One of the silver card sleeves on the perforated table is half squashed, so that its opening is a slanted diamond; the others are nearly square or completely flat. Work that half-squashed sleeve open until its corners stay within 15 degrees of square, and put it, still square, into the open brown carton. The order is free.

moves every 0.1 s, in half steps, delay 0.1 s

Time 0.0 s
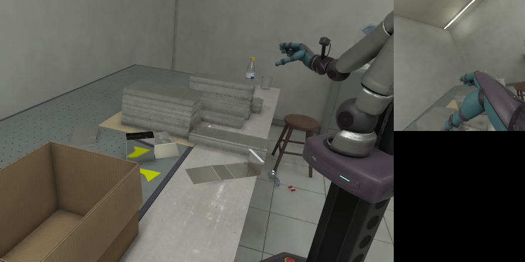C525 R586551560413528541527458587096t515488623i521606624m504606625r487607622l472604602e639493453

hold
Rt500499499i500502499
Rt500492497i500509496m500505498r500503499
Rt499485492i500515491m500514492r500509495l499505497
Rt501480487i500522485m500516489r500515490l499511492
Rt501484488m500515488r500517488l498518484
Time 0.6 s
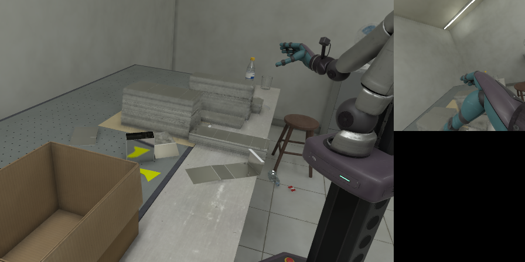C525 R586551560413528541527458587096t515477618i521616619m504615621r487612619l471607601e639493453

Rt500490490i500510491r500511491l499513487
Ri500504495m500508493r500508494
Rm500505496r500506495l499504495
Rt500499499i501500500m500502499r500503498l497503496
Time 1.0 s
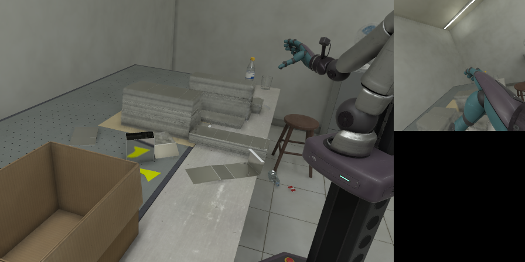C525 R586551560413528541527458587096t515464606i521629608m504628610r487627608l471620589e639493453

Ri504504499m501496506r497500502l491502498
Ri505506496m501496505r496501501l492502497
Ri504507495m501498504r497502500
Ri502507494m500502501r499504498l498503496
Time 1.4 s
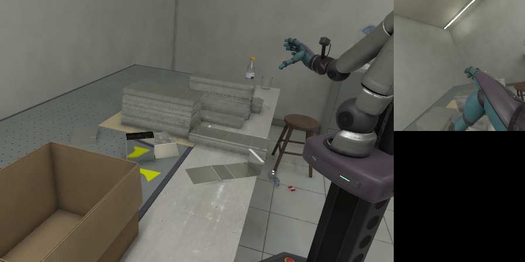C525 R586551560413528541527458587096t515463606i525634605m505626613r484630607l463622587e639493453

Ri500504497r499504498
Ri500504497m500504500r499504498
Ri500503498m500504500r499504498l499502497
Ri500503497m500504499r500504498
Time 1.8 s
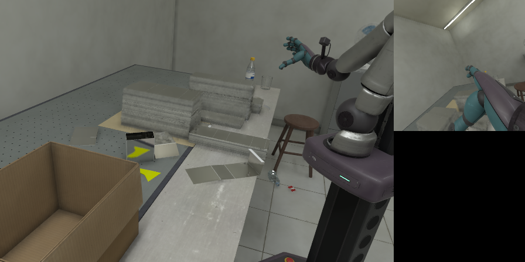C525 R586551560413528541527458587096t515463606i526642598m505633613r483638603l462624584e639493453

Ri500503497m500504499r500504498
Rm500505498r500504497l499502497
Rr500504496
Rm500504498r500504496
Rm500504499
R498500501r500502498
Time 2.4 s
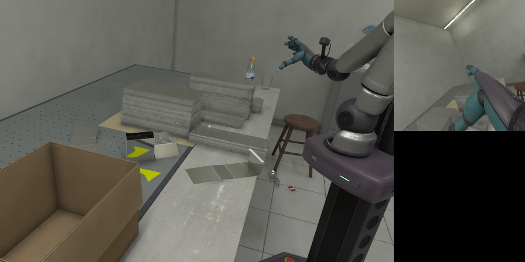C525 R586551560413528541527458587096t515463606i526644596m505640611r483644598l461625583e639493453

R484506501499498496500m500503499
R461518502499496488500m500504498
R430532503498494479500m500504497
R407542504497492473500m500504497
R390548504496490469500m500504497
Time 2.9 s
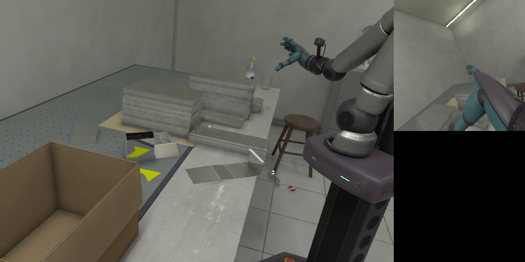C525 R578555560415535539522457587096t515463606i526644596m505645609r483644597l461625583e637491459

R382554504494488466500
R377556503496488464500m500502498
R377558503496488464500m500502498
R379562502497488466500m500502499
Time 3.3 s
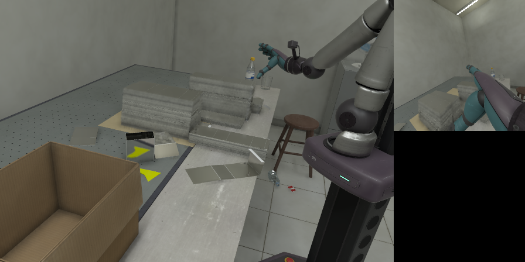C525 R558565561421552532507456590096t515463606i526644596m505648606r483644597l461625583e629489470

R381566502495488467500
R384572503496488469500m500501499
R387576503496490469500m500503498l500500499
R391582503497490471500
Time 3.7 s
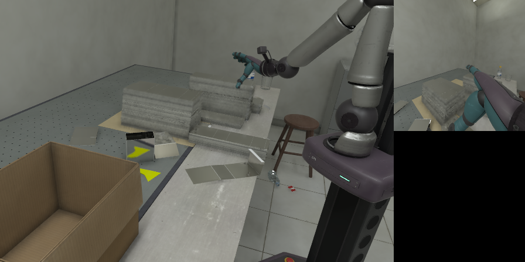C525 R540576561430566526494458591096t515463606i526644596m505650605r483644597l461625583e619490480

R396586502498492472500m500502498
R403590502498492475500l499502497
R406594503497492478500e395546548
R407596502497492478500e395554541
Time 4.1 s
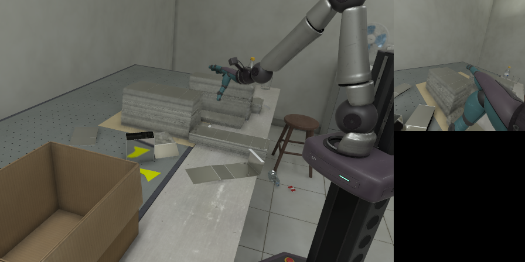C525 R522591562441578521482462591096t515463606i526644596m505653602r483644597l462624585e601495491

R409600501497492478500e392560533
R409600501498494479500e391566520
R412600501498494479500
R412598501498494479500
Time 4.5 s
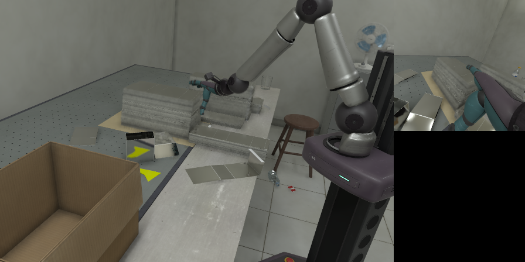C525 R503611562452586516472468590096t515463606i526644596m505653602r483644597l461625584e578508497

R412596501498492479500
R419588501499492481500
R429578502499494484500
R445562501498496487500
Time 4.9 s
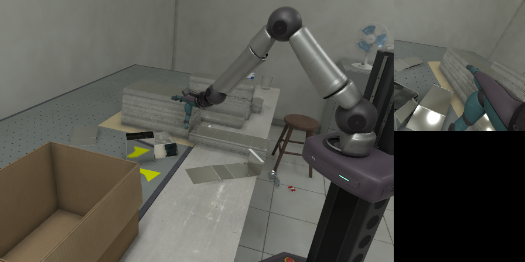C525 R490627562462592513465472589096t515463606i526644596m505653602r483644597l461625584e564520496

R458546499499498491500
R474528498501498494500
hold
R498502501
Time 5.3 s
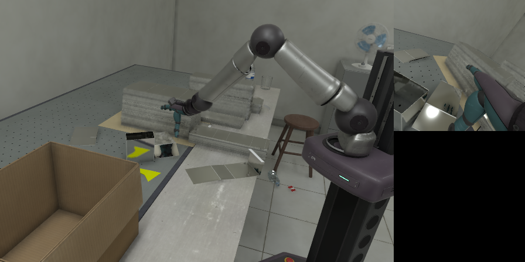C525 R482636562468594512461476589096t515463606i526644596m505653602r483644597l461625584e554531490

R503498501500500500500
hold
R502498499
hold
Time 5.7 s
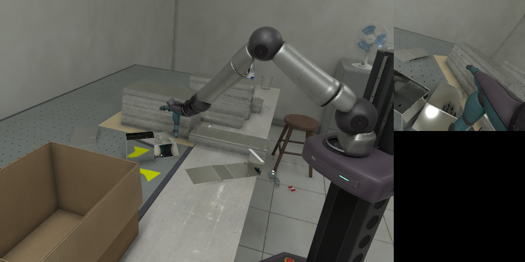C525 R481637562469594512461476589096t515463606i526644596m505653602r483644597l461625584e553532490

hold
R501508502499502496500
R495524503502504489500
R487536502504504485500
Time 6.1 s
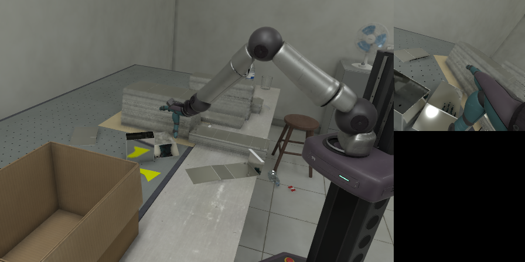C525 R481638563470595512461476589096t515463606i526644596m505653602r483644597l461625584e550535485

R476538499506504484500e431662354
R470536498508504483500e448682369
R469538497508504480500e467680407
R473548499508504480500e486652450
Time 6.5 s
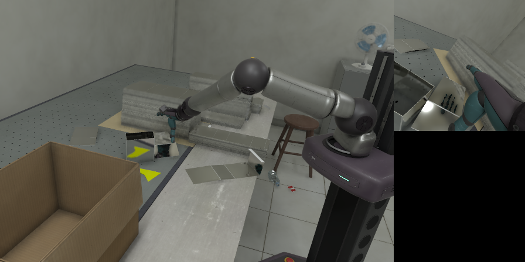C525 R477646563480597515461478589096t515463606i526644596m505653602r483644597l461625584e541563464

R479560502508504483500
R487566502506504487500
R494560502
R501550502
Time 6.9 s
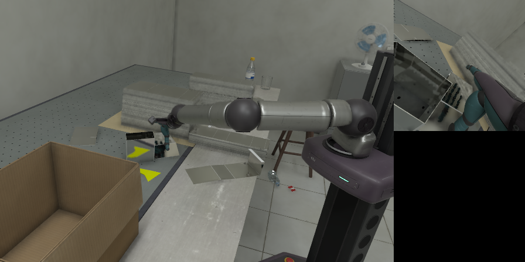C525 R474656563491598519460479589096t515463606i526644596m505653602r483644597l461625584e540583462

R503540501
R503528501
hold
hold
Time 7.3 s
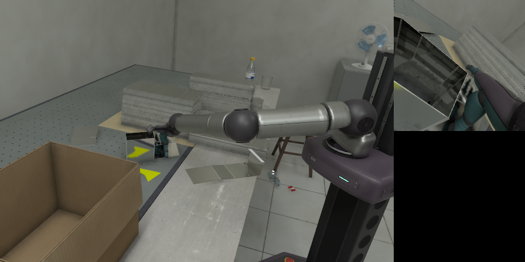C525 R473663563492598519461479589096t515463606i526644596m505653602r483644597l461625584e540587463

hold
R502502499
R502504499
hold
R503504501
hold
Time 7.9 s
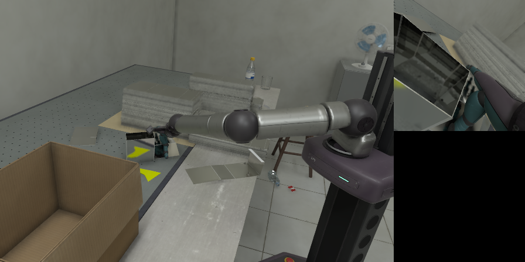C525 R473663563492598519461479590096t515463606i526644596m505653602r483644597l461625584e540587463

hold
R502500503496500498500
R500496507489500495500
R498496511483500492500
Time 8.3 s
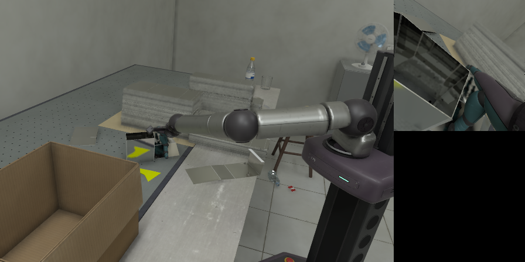C525 R473664563493598517460482590096t515463606i526644596m505653602r483644597l461625584e540586465

R496498515480500492500
hold
hold
hold
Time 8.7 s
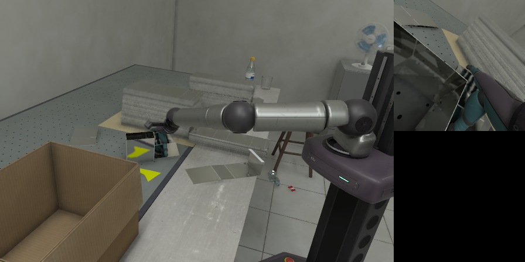C525 R473664565497600507460493591096t515463606i526644596m505653602r483644597l461625584e539583472

hold
hold
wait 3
R504496499
hold
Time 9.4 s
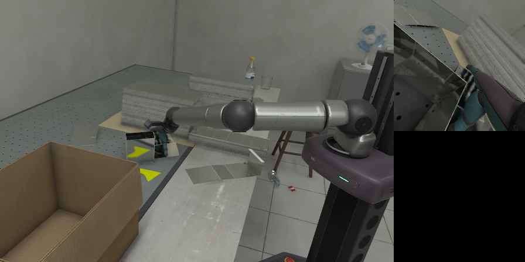C525 R473664565497600507460492591096t515463606i526644596m505653602r483644597l461625584e539583472

hold
hold
Rt500501501i495485511m500491506r503491507l508500500
Ri495486510m499477506r505489506
Ri496489508l506501499
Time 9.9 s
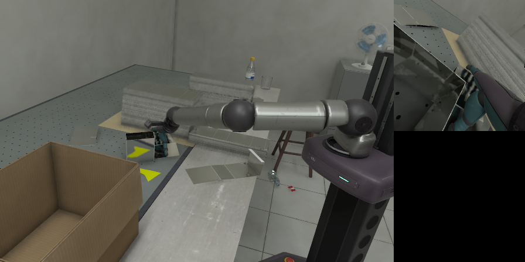C525 R473664565497600507460492591096t515464606i524636603m505648606r484639602l466624585e539583472

hold
Rt500500499m500498499r500497501
hold
hold
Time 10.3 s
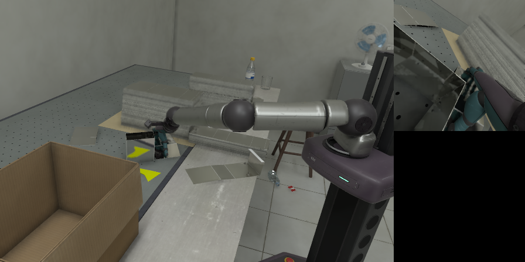C525 R473663565497600507460492591096t515464606i521630607m504630608r487632604l469625583e539583472

R503496498503500501500t500502503m500495505r500494505l502496505
R504494495507500503500t500500501
R504492492m500495504r500494505l502496505
R504492492505500504500t500501500i500498501m500500499r500499501l501497504
R504492495504500502500t500505503i500496502m500500499r500498501
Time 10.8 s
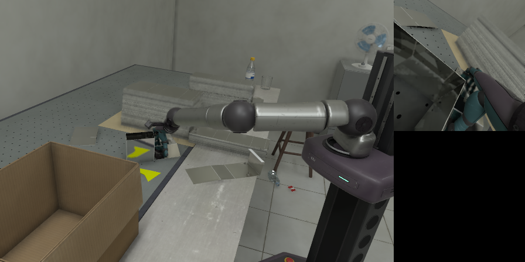C525 R473663565496599510460490591096t515464606i521630607m504626613r487626609l471621588e539583470

R503494498504500502500t500505504i500496503r500498501
R503494498504500502500
R505494497504500502500t500504503m500499501
R504494495504500502500i500498501l500499501
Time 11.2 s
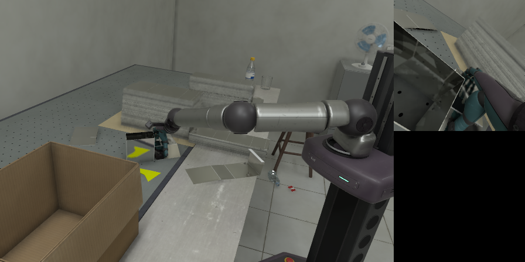C525 R474662564495599512460487591096t516466609i521627609m504626611r487625610l471619590e539582468

R504494495506500501500m500498501
R505496497506500501500i500498501
R505496497506500501500m500499501
R503496498504500502500
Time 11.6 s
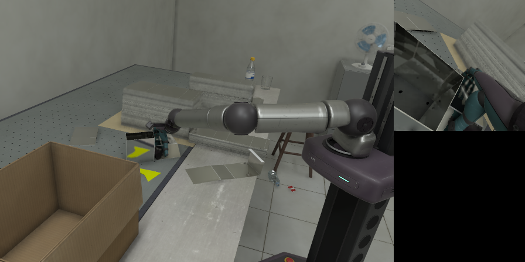C525 R474661564494599514460485590096t516468609i521626610m504624612r487625610l471618591e540582465

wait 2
R502500499
hold
Rt499502501
R502498499503500501500r501498501
R503498498504500502500
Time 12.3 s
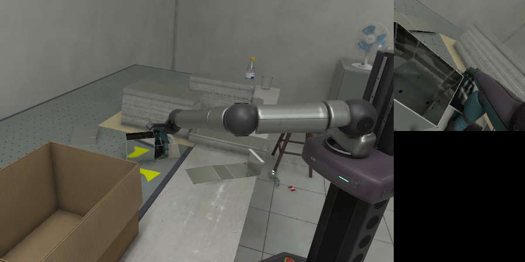C525 R474661563494599515460484590096t515468609i521626610m504624613r487625610l471618591e540583465

R503496498
R505496497505500504500
hold
R504498495504500502500r500499501
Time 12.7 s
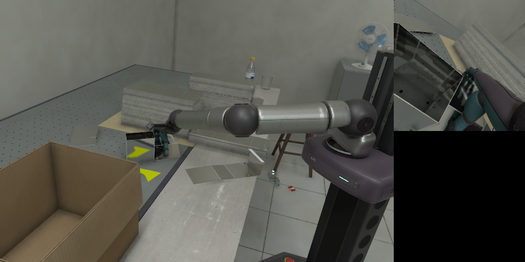C525 R474660563493598517460482590096t515468609i521626610m504624613r488624610l471618591e540583464

R502496496504500502500
R502496496t500502501
R502496496506500501500r500497501
R503496498t501501501
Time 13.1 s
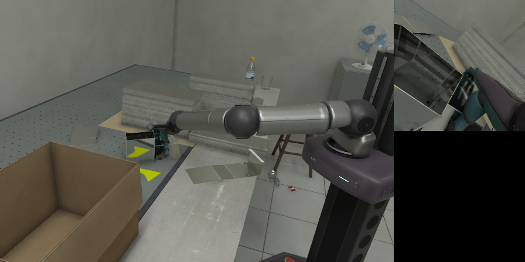C525 R474660562492598519461480590096t515468609i521625610m504624613r487625610l471618591e540583462

R505496497504500502500
R505496497504500502500r500499501
R505496497504500502500i500499501m500499500
R502496496504500502500l500499501
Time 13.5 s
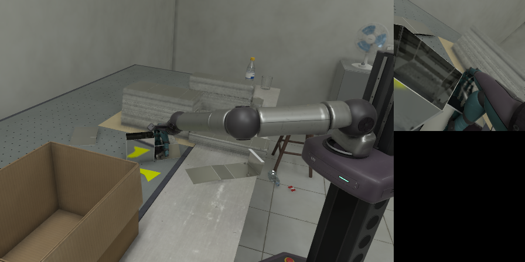C525 R475659562491598520461478589096t516468609i521625610m504624613r487624610l471618591e540583460

R503496498504500502500
R502496496504500502500r500498501
Rm500499501
R503498498504500502500
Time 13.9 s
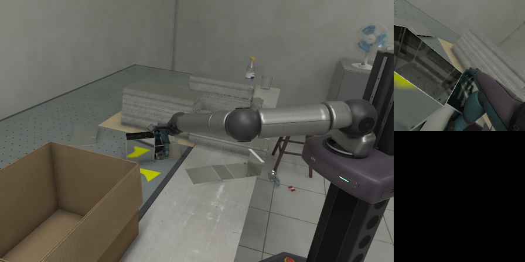C525 R475659561490597522461476589096t516468610i521625611m504624613r487624611l471617592e541584458

R505498497
R505496497504500502500t499502501r500499500
R504496495i500499501
R502496496504500502500
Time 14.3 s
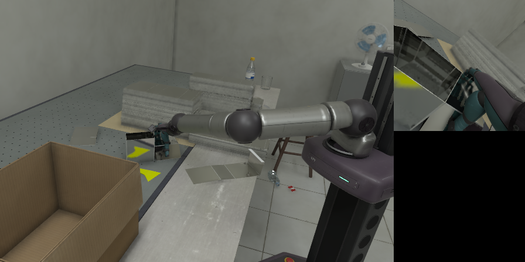C525 R475658561489597524461474588096t516468610i521625611m504624614r487623611l471617592e541584457

Rr501500500
R503498498504500502500t500501501
R505496497
R505496497504500502500i500498501r499500500
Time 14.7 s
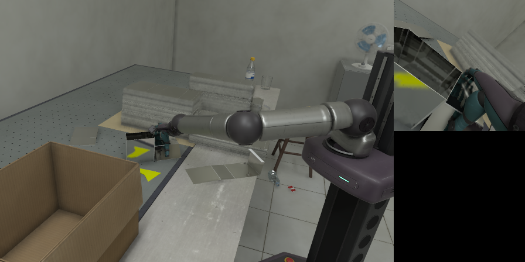C525 R475658561489596525461472588096t515468610i521625611m504624614r488624610l471617592e541585456

R503498498503500501500m500498501
Rt500501501r500499500l500499501
Rr501500500
hold
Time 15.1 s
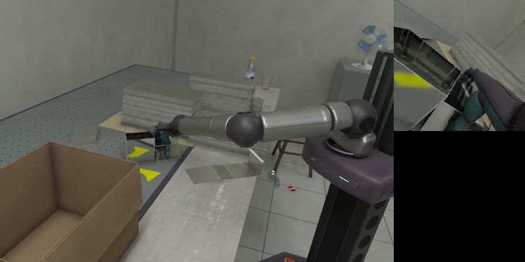C525 R475658560488596527461471588096t515468610i521624612m504623614r487623610l471617593e541586455

R502498499i500498501
hold
hold
hold
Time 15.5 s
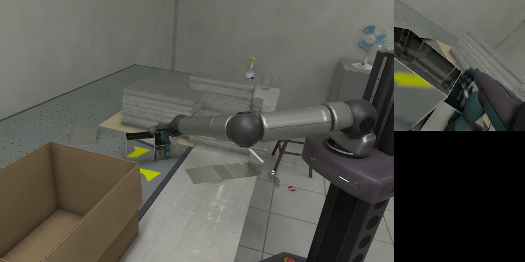C525 R475658560488596526461471588096t515468610i521623612m504623614r488624610l471616593e541586455

hold
hold
hold
hold
Ri500498501
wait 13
Ri500498502
hold
hold
Rt500505504i500499500
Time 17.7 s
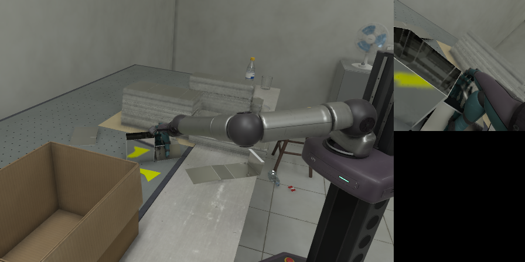C525 R475658560488596527461471588096t515468610i521622613m504623614r488624610l471616593e541586455

Rt500505504m500499501l500499501
Rt500506504m500498501r500499500
Rt500502502i500492507m500490508r500489508l501490508
Rt500509506m500489508l501489508
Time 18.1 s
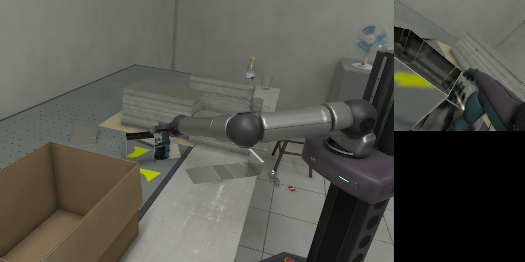C525 R475658560488596527461471587096t516475615i521621613m504621616r488623611l471615594e541586455

Rt500509505i500490507m500489507r500489508l500489508
Rt500508505i500487507m500487504r500488505l500489506
Rt500506503i500487505m500488502r500488503
Rt500504502i500487503m500490501r500489502
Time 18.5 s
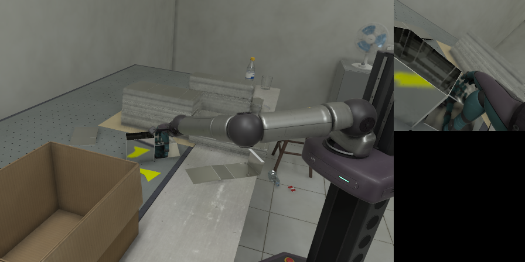C525 R475658560488596527461471587096t515482620i521610622m504608624r488610620l472602603e541586455

Rt500513503i500492501m500494500r500493501
Rt500512502i500498499m500496500r500495500
Rt500503501i500501500
Rt500494499i500504500m500502500r499502499l500503499
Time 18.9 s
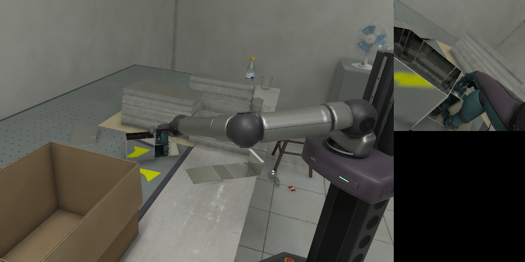C525 R475658560488596527461471587087t516495624i521598625m504597625r488598621l472597606e541586455

Rt500485496i500515494m500511497r499514495l499514492
Rt501479490i500523488m500528488r500526489l498522484
Rt503477485i500529482m500530484r500528485l498522481
Rt500483487i500517488
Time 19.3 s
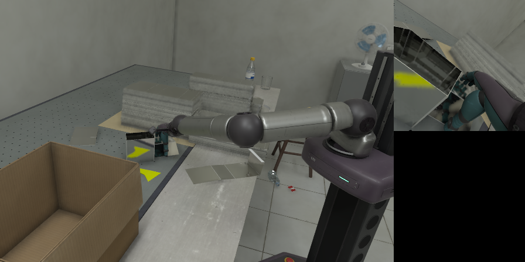C525 R475658560488596527461471587096t516476618i521616618m504615618r487616614l471615595e541586455

Rt497492492i500509492r500510493
Rt498497496m500503498l499503497
hold
hold
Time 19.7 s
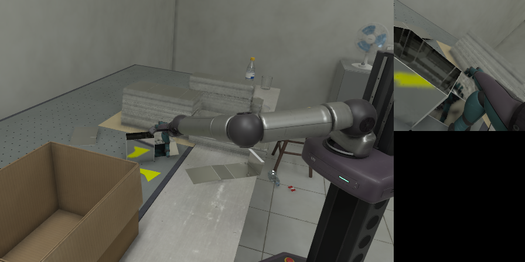C525 R475658560488596527461471587096t515464607i521630607m504630608r487630605l470624585e541586455

Ri505503499m500497504r496499503l494500500
Ri505505497
Ri504505496m501497504r497500502l494499501
Ri502505496m501498503r499502499l497500500
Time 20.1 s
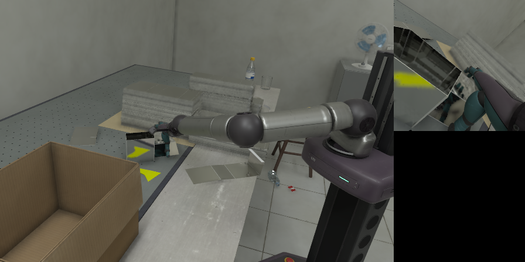C525 R475658560488596527461471587096t515464606i525634605m504628612r484630607l464625584e541586455

Rm500500502r500503498
Rm500501501r500503498
Ri500502498m500502500l499501499
Ri500502498m500503500r500502499
Rr500502499l499501498
Ri500501499m500503500
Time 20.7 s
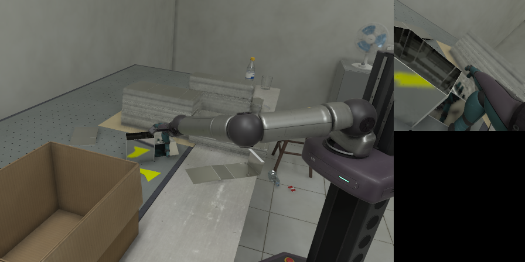C525 R475658560488596527461471587096t515464606i527639600m504630614r483635605l461625583e541586455

Ri500501499m500503499r500502499
Rm500503499l499502497
Ri500501500m500503499r500502499l499502497
Rm500497504
Ri500501499m500503499r500502499
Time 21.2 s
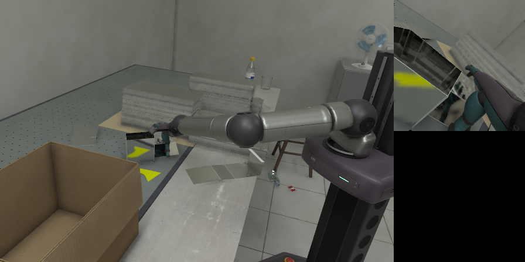C525 R475658560488596527461471587096t515464606i527641599m504634614r483638603l461625583e541586455

Ri500502498m500504498r499502499
Rm500506497r499502498
Rm500504498r500503498
Rm500503499
Rm500503498r500502499
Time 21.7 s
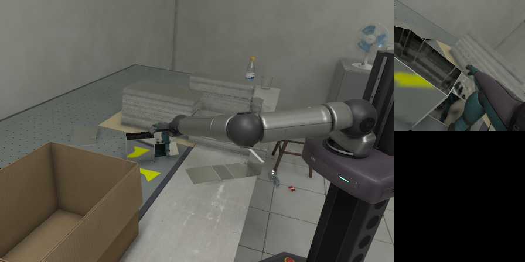C525 R475658560488596527461471587096t515464606i527643597m504640611r483642600l461625583e541586455

Rm500503498r500503497
Rm500503498
hold
Rm500502499
Rm500502499
Rm500502499
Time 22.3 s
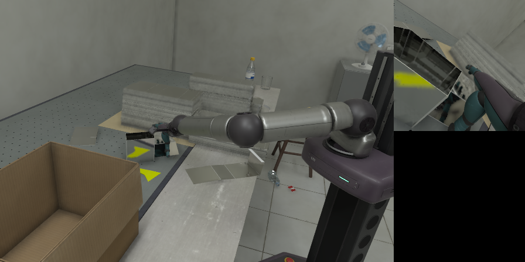C525 R475658560488596527461471587096t515464606i527643597m504645608r483645597l461625583e541586455

Rm500502499
R501500502m500502499
R497506514496502498500m500502499
R494514528489504495500m500502498
R493520533484504494500m500503498
R493520529484502494500
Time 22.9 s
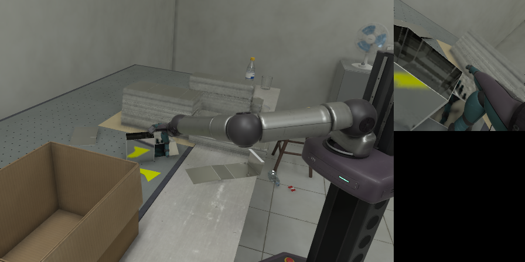C525 R474659563490597524462475589096t515464606i527643597m504648606r483645597l461625583e540586461

R493516522484500494500m500502499
R494512516484500494500m500503497
R496508515483500492500e497496550
R497506514483500492500
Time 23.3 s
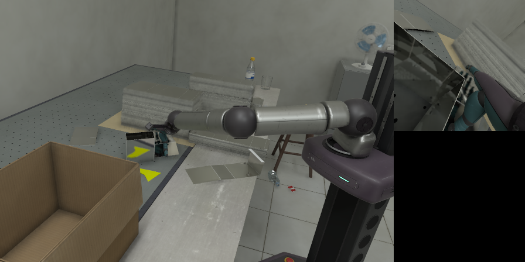C525 R473663566495599514462485591096t515464606i527643597m504652603r483645597l461625583e539585470

R498502508488500496500
hold
hold
R502496499500500500500
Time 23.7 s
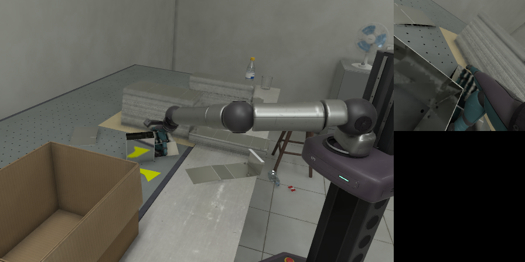C525 R472664568497600507461493592096t515464606i527643597m504653602r483645597l461625583e539584474

R503498501
hold
Rt500501501i494486511m500491506r503490507l508499502
Rt499500500i494487510m500477506r505488506l508500501
